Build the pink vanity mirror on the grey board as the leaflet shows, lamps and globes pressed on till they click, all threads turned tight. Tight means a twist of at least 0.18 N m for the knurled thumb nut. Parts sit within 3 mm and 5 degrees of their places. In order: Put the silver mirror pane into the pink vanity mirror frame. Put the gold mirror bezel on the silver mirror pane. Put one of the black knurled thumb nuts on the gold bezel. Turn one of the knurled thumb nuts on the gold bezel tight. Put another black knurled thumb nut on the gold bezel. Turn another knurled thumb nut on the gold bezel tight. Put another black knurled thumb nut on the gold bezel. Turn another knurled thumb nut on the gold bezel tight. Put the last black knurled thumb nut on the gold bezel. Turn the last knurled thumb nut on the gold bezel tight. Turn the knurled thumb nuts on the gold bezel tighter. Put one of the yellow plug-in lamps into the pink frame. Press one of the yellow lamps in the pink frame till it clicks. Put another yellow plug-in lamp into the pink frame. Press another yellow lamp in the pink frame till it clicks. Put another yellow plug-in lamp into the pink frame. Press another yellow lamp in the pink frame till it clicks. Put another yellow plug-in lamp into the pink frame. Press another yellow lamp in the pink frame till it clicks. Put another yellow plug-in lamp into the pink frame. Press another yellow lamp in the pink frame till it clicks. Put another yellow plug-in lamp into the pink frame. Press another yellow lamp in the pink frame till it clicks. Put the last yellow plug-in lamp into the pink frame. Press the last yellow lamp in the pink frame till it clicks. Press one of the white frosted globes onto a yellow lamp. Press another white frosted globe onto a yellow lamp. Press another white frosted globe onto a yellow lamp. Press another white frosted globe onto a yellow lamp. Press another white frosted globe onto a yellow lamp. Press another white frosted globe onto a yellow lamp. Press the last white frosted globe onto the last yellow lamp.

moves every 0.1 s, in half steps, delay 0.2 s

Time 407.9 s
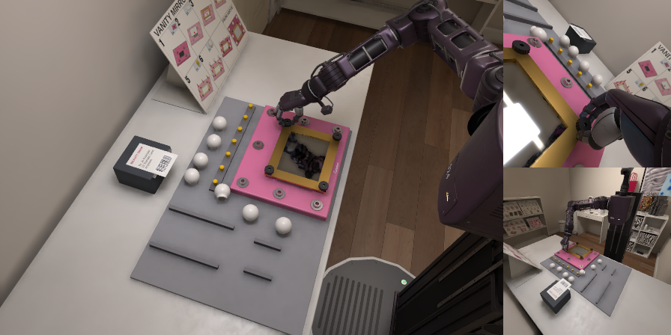C555 R537718447500600500401500516017t510525604i521553605m503554605r491535548l482534543e615642464

R498498498500542500500
R498498498500542500500t511534483
R500498498500540498500e476504496
R500498498500532498500t514534483i496484494m499482491
hold
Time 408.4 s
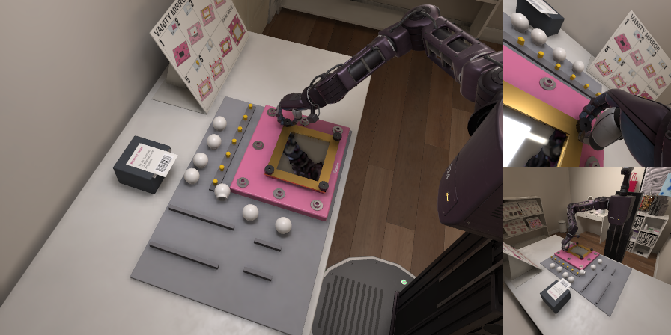C555 R536718447499600500416500554016t507525604i521552605m505555605r492536547l482535542e612646463

hold
hold
R498498498500514498500
R499498496500524500500
R499498496500528500500t513535482i498482493
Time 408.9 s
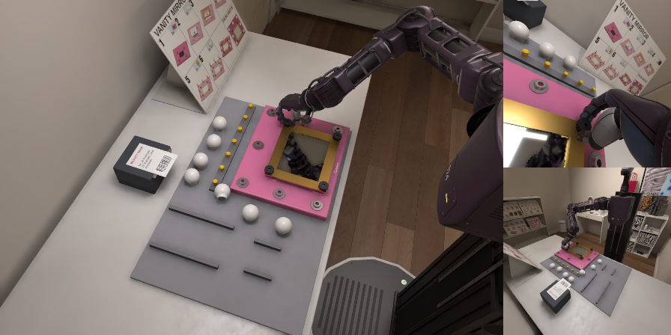C555 R536718447500600500424500565017t509525604i519554605m506555605r492536547l482535542e609646462

R501498496500526498500
R501498496500518498500
R499498496
Rt514535482
hold
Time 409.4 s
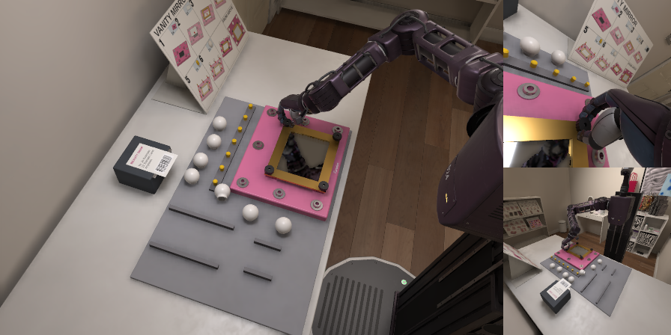C555 R536718447500600500438500579017t509525604i521553605m506555605r492536547l482535542e605648461

R499498496500502500500
R499498496500512500500t515535482
R499498496500522500500
R499498496500526500500e479496494
R499498496500526498500t515535481i496482492
R499498496500518498500e481494494
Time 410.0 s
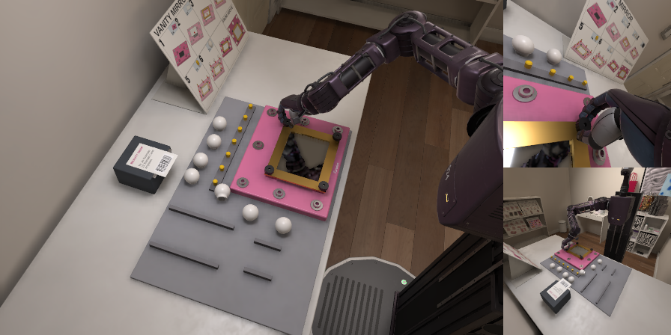C555 R536718447500600500445500583017t510525604i521553605m506555605r492536547l482535542e604649460

hold
hold
R500498498500500500500t516535481m498481490
hold
hold
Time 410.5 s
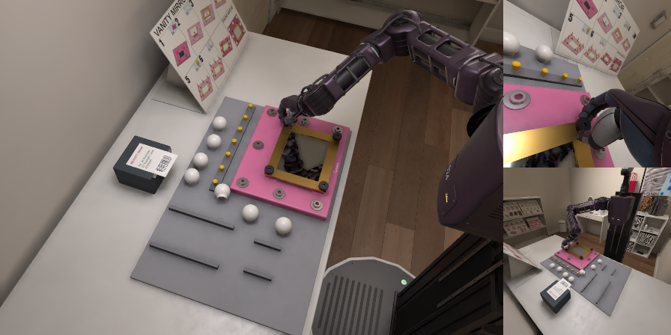C555 R536718447500600500454500589017t510525604i522553605m507555605r492536547l482535542e601648459

hold
Rm494480490
Rt511525490i496488496m495486494
Rt503506499i499497499m498497499
Rt500499500i500501500m500502500
Rt501496500i501503500m503503500
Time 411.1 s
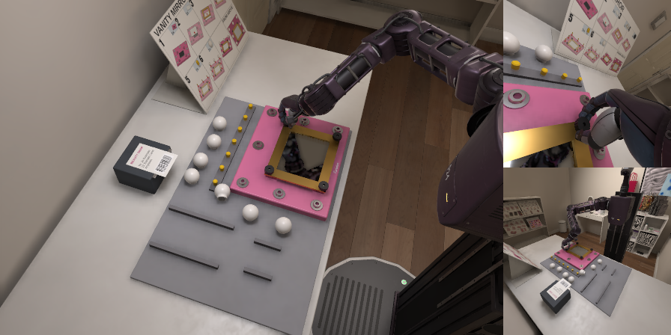C555 R537718447500600500454500589018t512524604i522554605m509555605r492536547l482535542e601648459

Rt502493500i500507500m502506500r500500501l500500501
Rt502493500i500508500m499507500r500500503l500499503
Rt501496500i498505500m497506500r500499503l501497503
Rt500499500m496500500r500498506l500499503
Rt500501500r500500503
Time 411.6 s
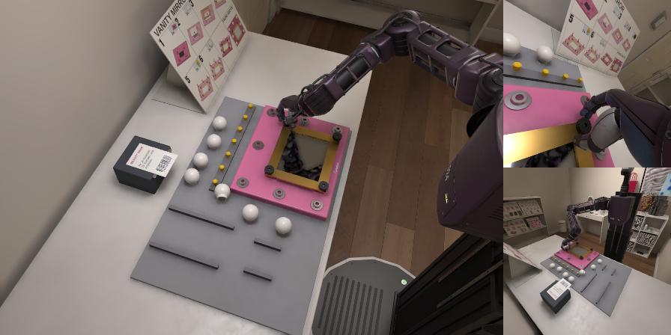C555 R536718447500600500454500589033t512517604i522561605m510563605r492536549l482535544e601648459

Ri499499500m498497500r500500503l500500502
Rt500501500r500500502
Rr500500502
Rl500500501
R501500496502496500500t500499500i500501500m500501500r500500501l500500501
R501498496502484500500l500500501e507490505
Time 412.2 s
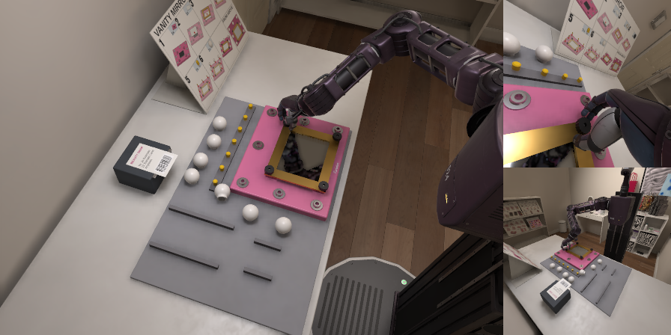C555 R536718447500600500454500589032t513517604i520561605m506561605r492534554l482533548e601648459

R501498496504472503500l501500501
R501498496504464503500r500499501l501500501
R503500496504462503500
R503498496504464503500l500500501
R503498496503464505500
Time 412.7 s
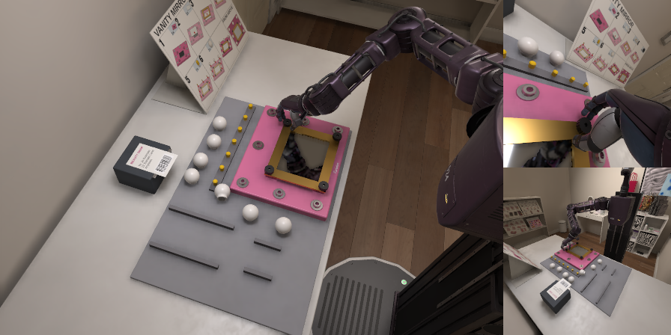C555 R536718447499600502437497577033t512516604i520562605m506562605r492534555l482533549e603646461

R500498498503462505500
R502500498503462505500e527486509
R502500498501464504500
R502498498501464504500
R502498500501464504500
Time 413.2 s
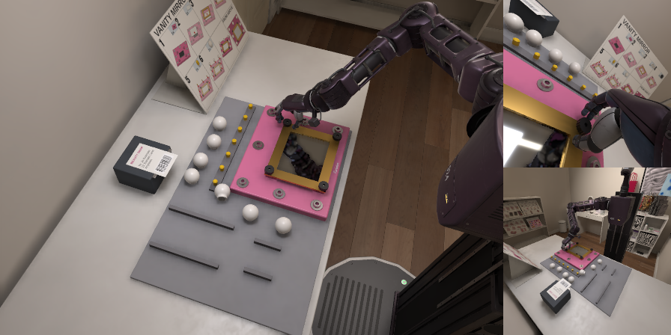C555 R537718447494600504415493552033t512516604i520562605m506562605r492533556l482533550e611644463

R500498500501464504500
R500500498501464504500
R502500498501464506500
R502498500501462506500
R502498500501462504500
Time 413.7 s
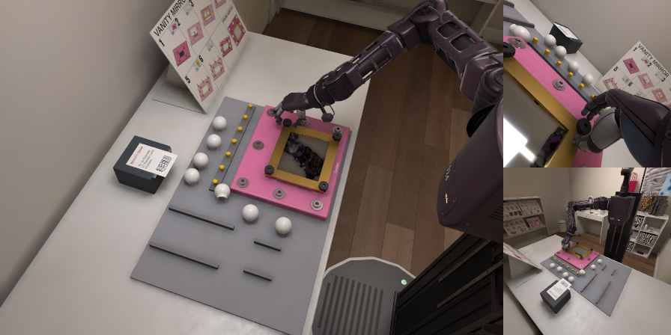C555 R536718447489599502403489521033t512516604i520562605m506562605r492533556l482533550e616642464

R500500498499464504500
R500500500499464504500
R500502500499464504500
R500502500499464506500
R500502500499464506500
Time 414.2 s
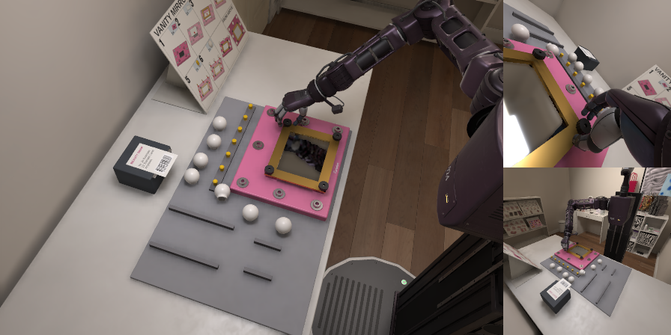C555 R537718447485599498402485490033t513517604i520562605m506562605r492533556l482533550e618639465

R500502502499464504500
R499502504499464504500t498499500
R500502502497464504500
R500500500497464504500
R502500498497462504500
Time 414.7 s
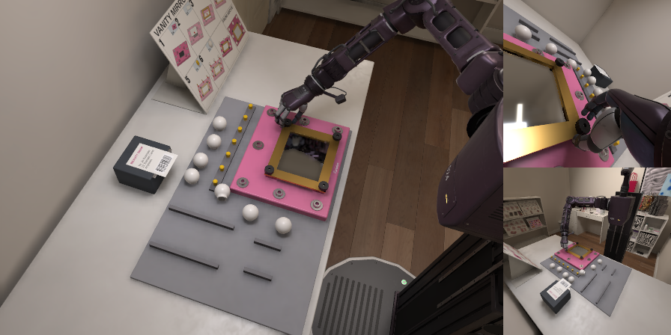C555 R537718447481598491413479456033t513517604i520562605m506562605r492533556l482533550e609631464

R500500498497462504500
R500500500498464502500
R498498500498464502500
R500498498498468502500e498542498
R500500498498482502500
